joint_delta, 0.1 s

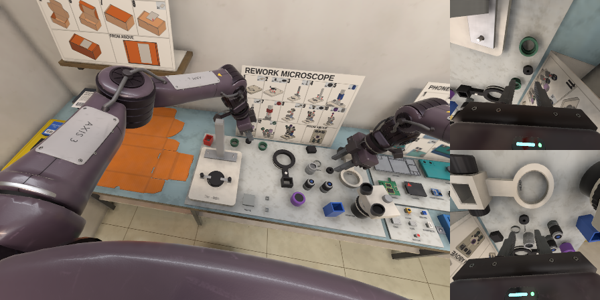R joints 94 52 -123 71 -54 31 23, 542 -340 76, 0 36 -93, -100 -2 -1, 40. L joints 86 6 -112 50 -51 20 65, 631 -10 76, 8 -34 -94, 97 24 0, 40. Torso joints 727. Base. Camera 129 9 666, 56 10 -82, 16 -99 0

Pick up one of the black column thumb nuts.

R477489500468512515497500 L481480493455509509495500 B500500500
